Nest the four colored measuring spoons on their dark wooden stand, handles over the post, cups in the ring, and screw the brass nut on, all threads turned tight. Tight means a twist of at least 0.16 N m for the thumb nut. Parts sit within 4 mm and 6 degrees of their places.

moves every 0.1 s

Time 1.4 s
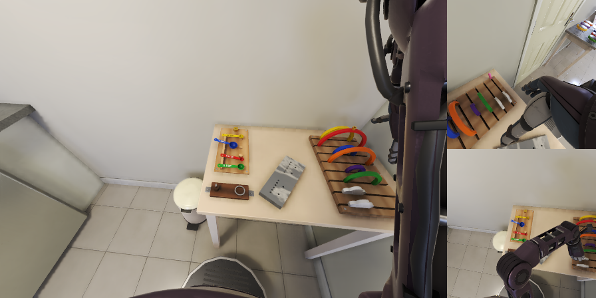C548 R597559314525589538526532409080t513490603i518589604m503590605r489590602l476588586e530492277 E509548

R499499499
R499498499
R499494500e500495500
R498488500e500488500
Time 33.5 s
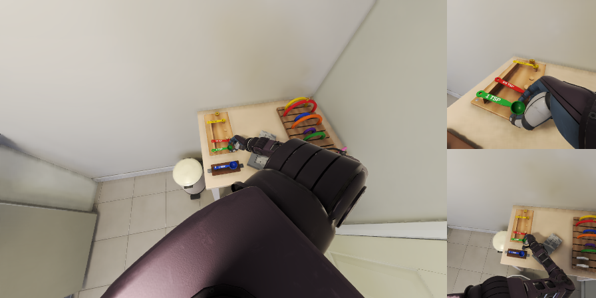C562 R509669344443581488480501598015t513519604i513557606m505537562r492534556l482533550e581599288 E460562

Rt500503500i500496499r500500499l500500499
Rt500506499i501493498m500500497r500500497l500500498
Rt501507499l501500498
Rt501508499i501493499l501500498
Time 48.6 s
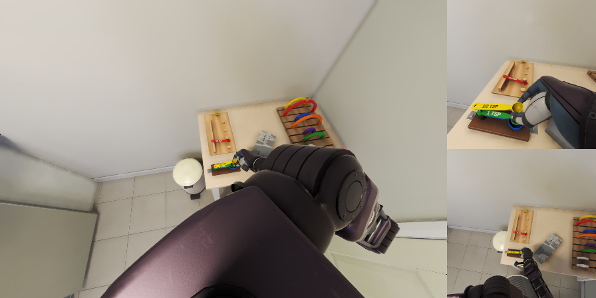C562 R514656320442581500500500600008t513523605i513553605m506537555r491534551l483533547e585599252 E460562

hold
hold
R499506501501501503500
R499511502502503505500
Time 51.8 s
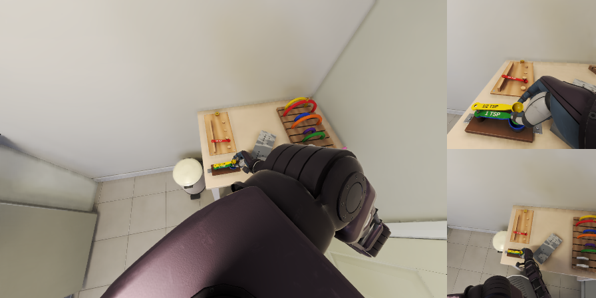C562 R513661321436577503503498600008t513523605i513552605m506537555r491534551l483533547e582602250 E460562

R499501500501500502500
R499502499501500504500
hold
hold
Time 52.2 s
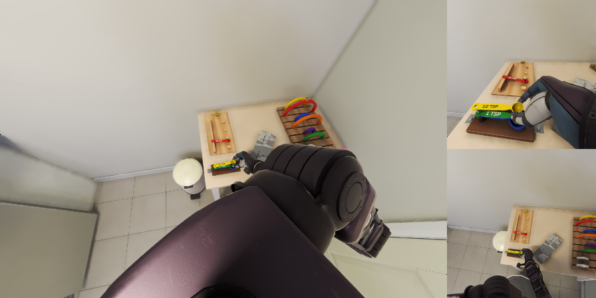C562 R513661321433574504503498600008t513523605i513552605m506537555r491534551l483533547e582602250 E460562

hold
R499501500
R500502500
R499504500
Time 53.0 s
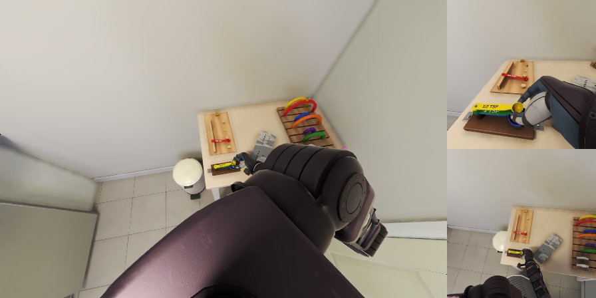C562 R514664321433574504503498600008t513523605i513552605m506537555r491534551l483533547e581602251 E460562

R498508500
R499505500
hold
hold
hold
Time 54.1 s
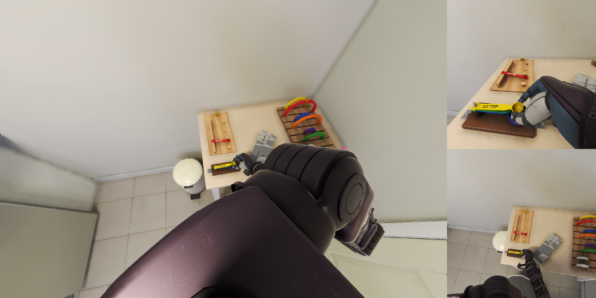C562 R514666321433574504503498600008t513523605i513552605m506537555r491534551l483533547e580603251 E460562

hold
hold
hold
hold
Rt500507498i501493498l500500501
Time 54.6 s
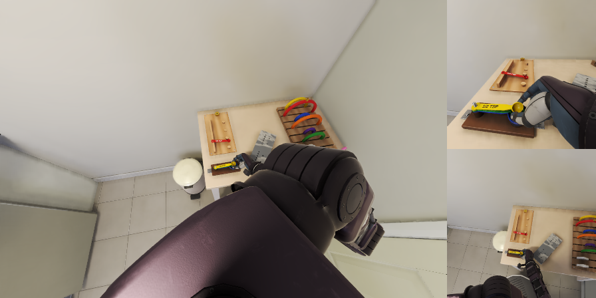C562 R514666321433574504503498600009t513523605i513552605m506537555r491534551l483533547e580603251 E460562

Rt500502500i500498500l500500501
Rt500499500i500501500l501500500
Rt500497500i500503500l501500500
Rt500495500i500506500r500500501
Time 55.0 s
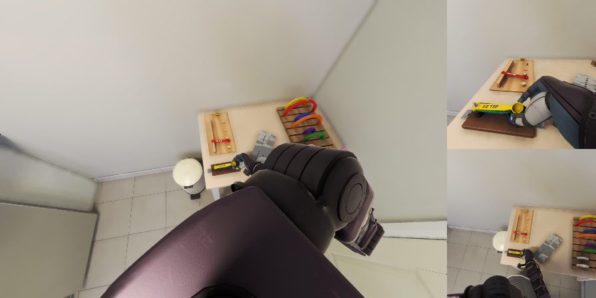C562 R514666321433574504503498600012t512521605i513555606m506537556r491534550l483533547e580603251 E460562

Ri500506500m500500502r500500502l500500501
Rt500499500i500504500m500501503r500499502
Rm500500505r500499502l500500501
R499499500m500500505r500500502l500500501
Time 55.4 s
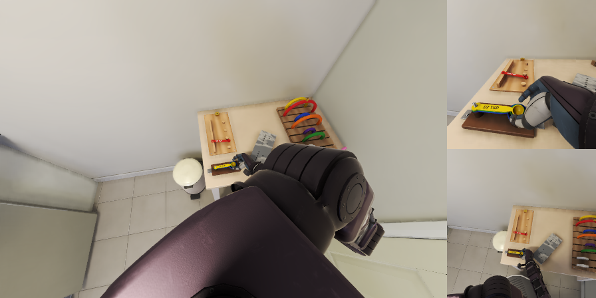C562 R514666321433574504503498600017t512519605i513560606m506537559r491533553l482532549e580603251 E460562

R499494500m500499503r500501503l500500501
R499489500m500500502r500500502
R498484500l500500501
R498484500r500500501
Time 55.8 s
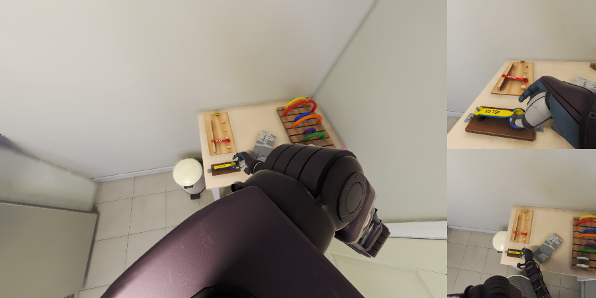C562 R513661321433574504503498600017t512519605i513560606m506537562r492533555l482532550e582602250 E460562

R498489500
R499496500
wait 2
Rt501500500
Rt515508500i500506500m499500507r500500501
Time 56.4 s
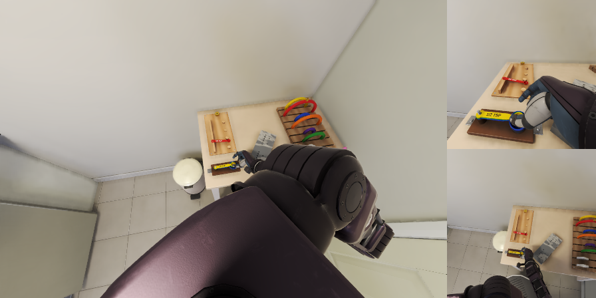C562 R514660321433574504503498600017t512519605i513560606m506537562r492534556l482532550e583601250 E460562

Rt535522493i501531496m498510528r500500514l500500505
Rt542539479i506550485m497548542r497523541l496509527
Rt529550466i508550477m497584521r494567538l488540536
Rt503549463i507528483m500582494r494583513l482563520
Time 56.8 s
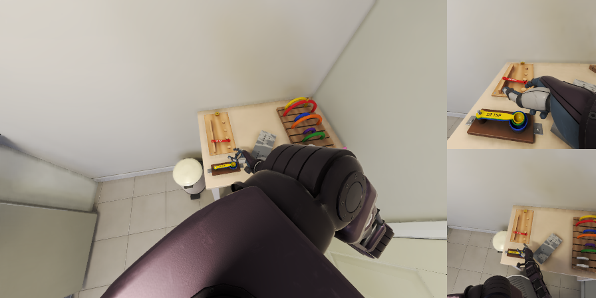C562 R514660321433574504503498600026t557554588i517606594m502579606r489554597l479541577e583601250 E460562

Rt489533475i505512490l485560496
Rt490516487i502502498m502513490l493533487
Rt495501500i498493507m500495504r500505497l500510493
Rt497487509i493467521m499460518r501481510l503496504
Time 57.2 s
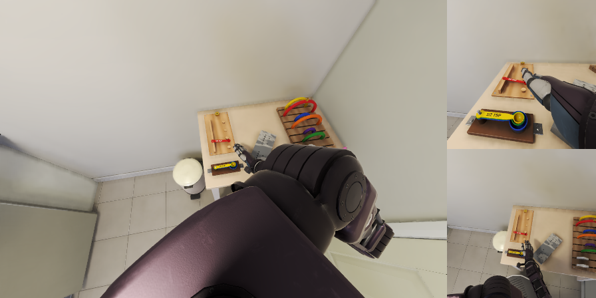C562 R514660321433574504503498600022t549585563i521616586m504625590r485616587l464599575e583601250 E460562

Rt490474512i493440522m500424503r504438508l507466512
Rt480464506i496435512m502422471r506421477l513439496
Rt475465497i499457502m502450461r505442460l513443472
Rt481475496r503477462l505467464
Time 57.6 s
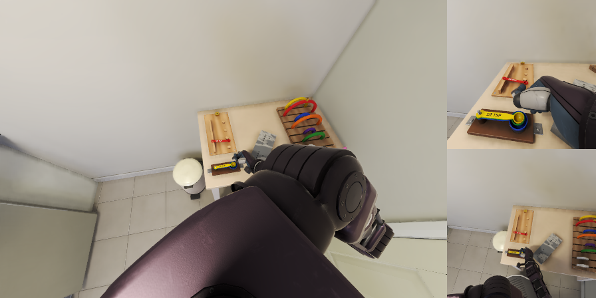C562 R514660321433574504503498600000t530552573i514550607m505539575r491537574l477541575e583601250 E460562

Rt490488496l503492477
Rt496496498i500497499m500499495r500500494l503500492
R498500502t499498498i500497499m500500496r500500497l502500497
R498500509500499499500t499499499i500496499
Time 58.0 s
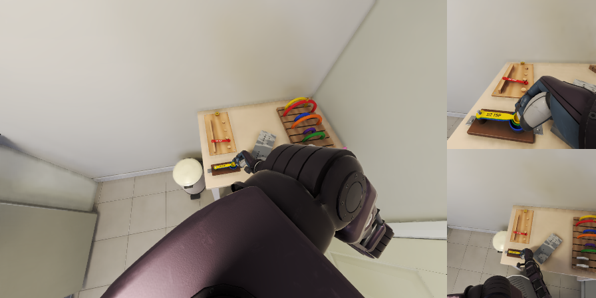C562 R513660321433574504503498600000t520539569i514543605m505536564r492534556l481533551e583601250 E460562

R497500517500499497500t499499499
R495500527499498493500t499499499
R493500535499498488500t499499499i500499500
R492500541499497485500t498500499
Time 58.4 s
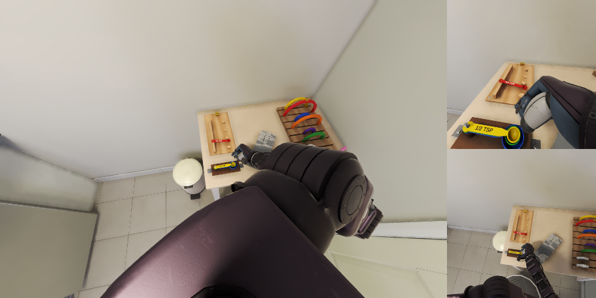C562 R512660330440580502501498600000t519537568i514541605m505536563r492534555l482532550e582603261 E460562

R491500543499496484500e494503555
R491500543499496483500t499500500e492500556
R492500541500497484500e488499551
R493502537500497486500
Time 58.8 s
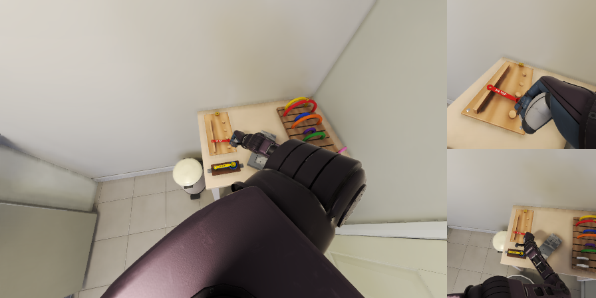C562 R510660345457590499496500600000t517537567i514540605m505536563r492534555l482532550e579604282 E460562

R494505530500497489500
R496510519500498492500
R497513510
R499509503500500498500
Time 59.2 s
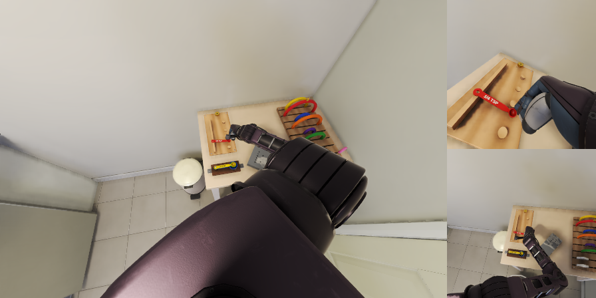C562 R509664356470595497492500600000t517537567i514540605m505536563r492534555l482532550e573604291 E460562

hold
R499500499
hold
hold
R499504500
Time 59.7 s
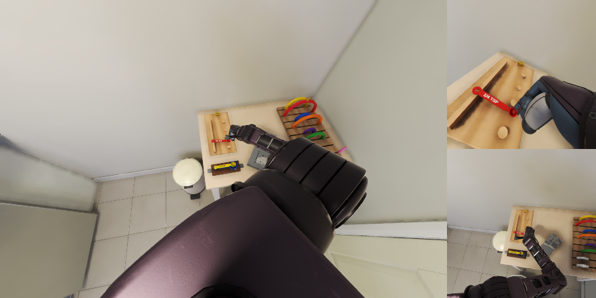C562 R509665357471596497493501600000t517537567i514540605m505536563r492534555l482532550e573605292 E460562

R499512500
R499516499
R500516499
R502510499
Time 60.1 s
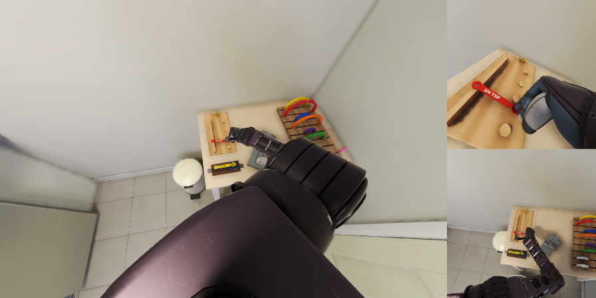C562 R509671357471596497493501600000t517537567i514540605m505536563r492534555l482532550e570607291 E460562

R505504498
R507500498
R509500497
R509500497
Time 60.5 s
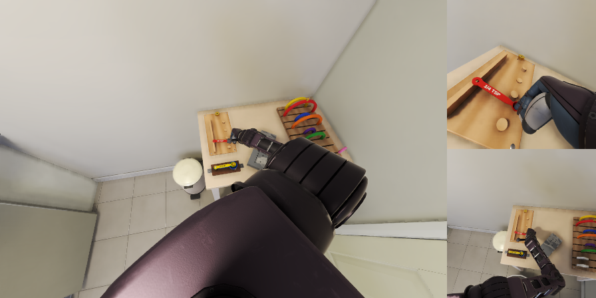C562 R511672356471596497493501600000t517537567i514540605m505536563r492534555l482532550e572606290 E460562

R508500497
R505495498501500498500
R502488499501500496500
R498485498501501491500
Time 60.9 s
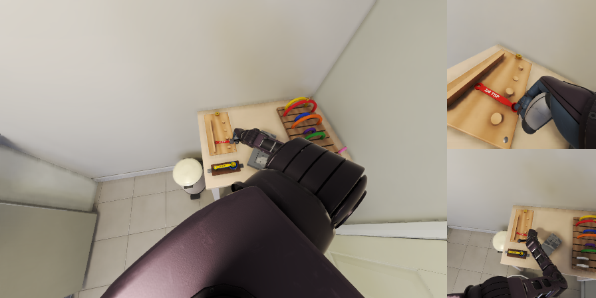C562 R514670355473596498493500600000t517537567i514540605m505536563r492534555l482532550e574605289 E460562

R496487497501501485500
R494489495501501482500
R493490494501501482500
R495493494500501487500
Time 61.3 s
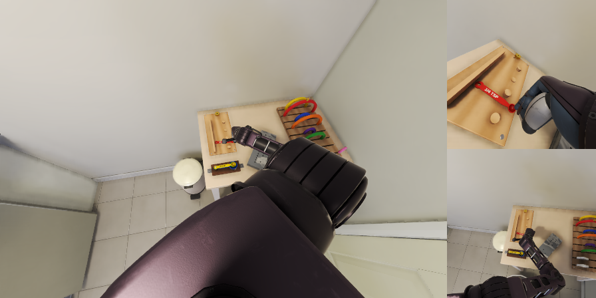C562 R513665354495600500494500600000t517537567i514540605m505536563r492534555l482532550e571607291 E460562

hold
R499499499
hold
hold
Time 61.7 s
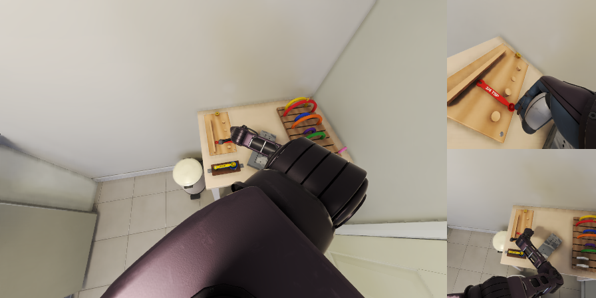C562 R513664353500600500494500600000t517537567i514540605m505536563r492534555l482532550e569607291 E460562

Ri500501500
Rt500500508i499509502m500500504
Rt498491526i500525504m500504520
Rt496470536i502536503m499524537
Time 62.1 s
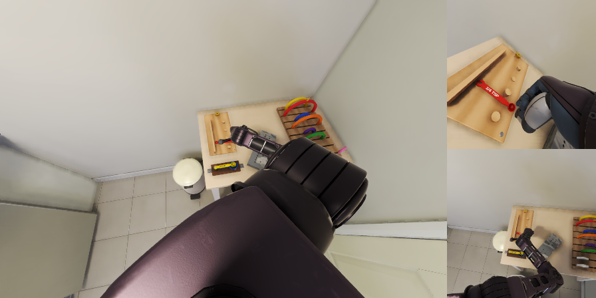C562 R513664353500600500494500600000t517535584i514556608m506537575r492534555l482532550e569607291 E460562

Rt496456527i505535499m499543537
Rt497461512i505527496m499543523
Rt499477500i504515496m502533506
Rt500490499i502507498m502517500
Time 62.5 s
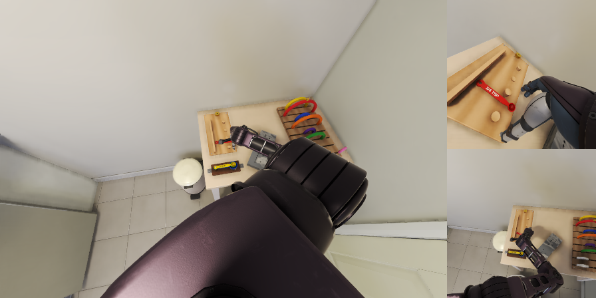C562 R513664353500600500494500600080t513492604i519588605m504585606r492534555l482532550e569607291 E460562

hold
hold
hold
R499501500t499515501i500489501m500489499
R499502501t499517501i500488501m500488499
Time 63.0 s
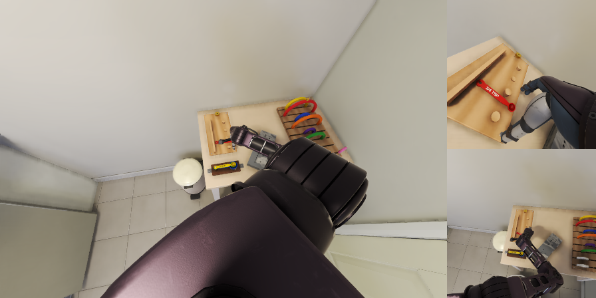C562 R513665353500600500494500600074t513497604i520583606m505584605r492534555l482532550e569607291 E460562

R499502501i500487501m500489500
R499502501t500512500i500489500m500488500
R499502501t500514500i500489500m500488500
R499502501t500508500i500490500m500488500
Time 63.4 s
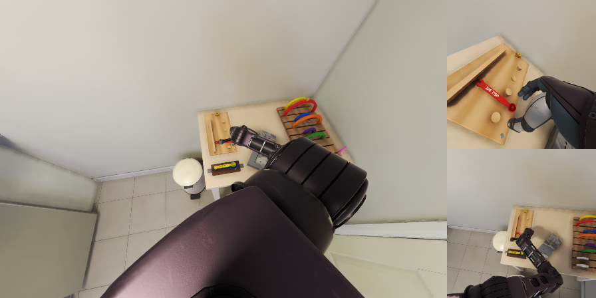C562 R513666354500600500494500600042t512514605i520568606m505569605r492534555l482532550e569608292 E460562

R499502501t500505500i500490500m500489500
R499502501t500503500i500495500m500495500
R499502501i500495500m500495500
R499502500501500500500t500499500i500498500m500499500
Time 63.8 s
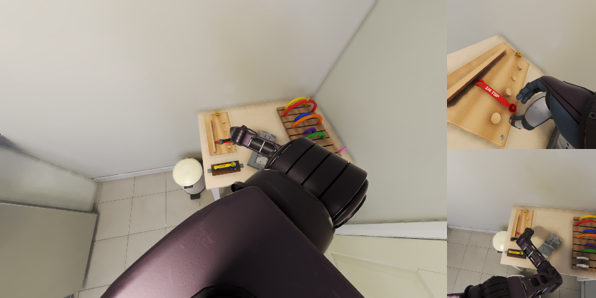C562 R513667354500600500494500600030t512518605i520561606m505561605r492534555l482532550e568608292 E460562

R499502500t501504499i500495499m500497499r500500499l501500499
R500503500t501500500i500499500m500499500r500500501l501500500
R500503501t501505499i500498499m500498499r500500499l500500499
R499502501t500500501i500502500m500500501r500500501l500500501
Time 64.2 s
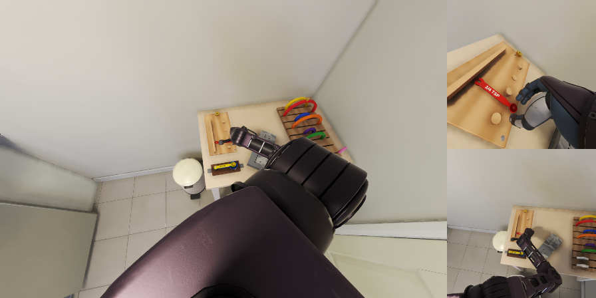C562 R513668355500600500495500600026t513520604i520558605m505559605r492534555l482532550e568608291 E460562

R499502501
R499502501
R499502501e500498504
R499503501
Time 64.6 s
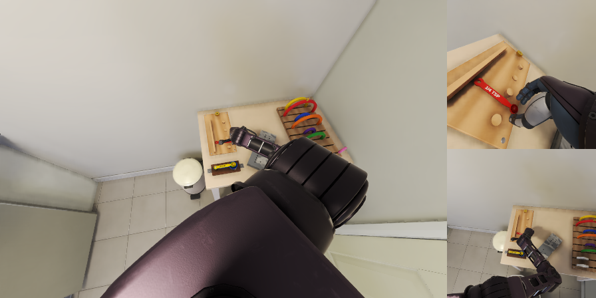C562 R513669356500600500494500600028t513519605i520560605m505559606r492534556l482532551e567609292 E460562

R500505500
R499507499
R499507499
R499507500
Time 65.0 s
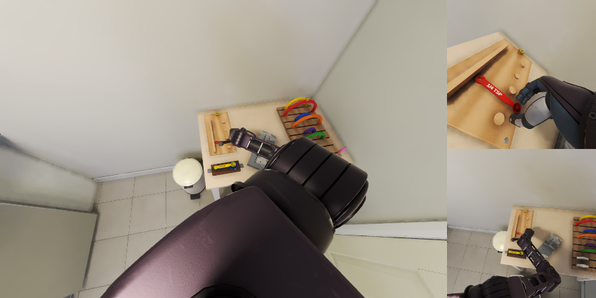C562 R513671356500600500495500600028t513519605i520560605m505559606r492534556l482532551e566609292 E460562

Rt500500499
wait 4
Rm500501499
hold
R500500499
hold
hold
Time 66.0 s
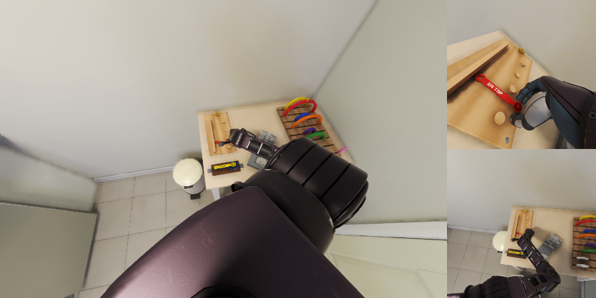C562 R513672356500600500495500600028t513519604i520560605m505560605r492534556l482532551e566609292 E460562

Rt500503500i500499500m500499500r500500499l500500499
Rt500507499i500497500m500497500r500500498l500500498
Rt500508499i500496500r500500497l501500498
Rt500507498i500496499m500497499l501500498
Rt500505499i500496499m500496499r500500498l501501498
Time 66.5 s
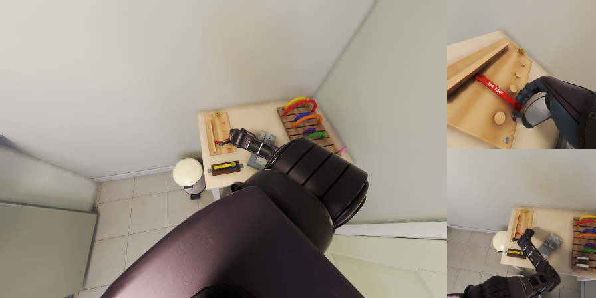C562 R513672356500600500495500600018t513526603i520556605m505557604r492534553l483532548e566609292 E460562

Rt500500502i500496501m500497501r500500502l500500502
Rt500494502i500502501
Rm500497501
Rm500495500
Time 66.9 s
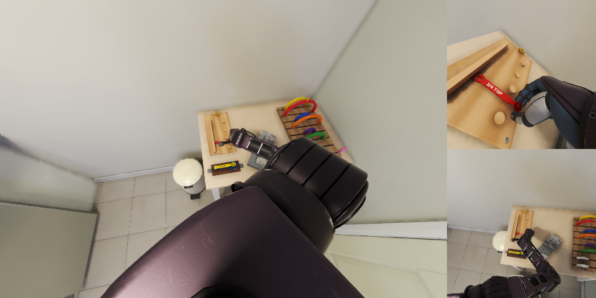C562 R513672356500600500495500600019t513523605i520556606m505554605r492534555l482532550e566609292 E460562

Rm500495500
Rm500495500
Rm500495500
Rm500495500
